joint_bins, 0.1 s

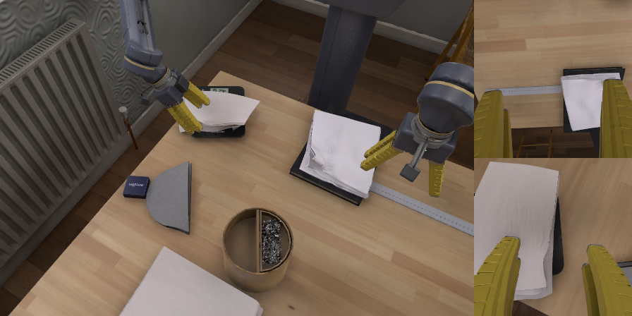R joints 51 57 -70 101 124 -83 -53, 479 -262 83, -20 52 -83, 94 35 0, 81. L joints 82 52 -83 113 124 -114 101, 532 281 256, 0 0 -100, 5 -100 0, 110. Camera 1060 189 914, -50 -28 -82, -49 87 0

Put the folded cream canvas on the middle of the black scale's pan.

137 127 128 127 135 121 134 186 128 128 128 128 128 128 128 255
